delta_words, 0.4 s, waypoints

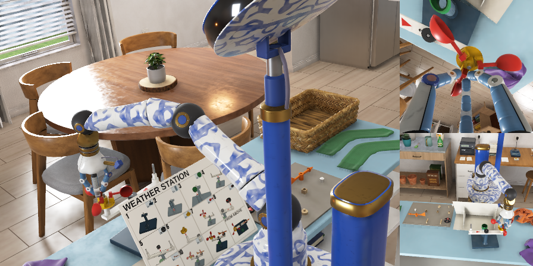R -406 825 1349, -5 100 8, -71 2 -70, 11, tips 0 -20 147, 9 5 146, -9 5 146. Base. Camera 1048, -4 43 90, 100 10 0

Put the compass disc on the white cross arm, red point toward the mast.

R up 10 near 1 open 20t500496499i510506500m488507500 B500500500
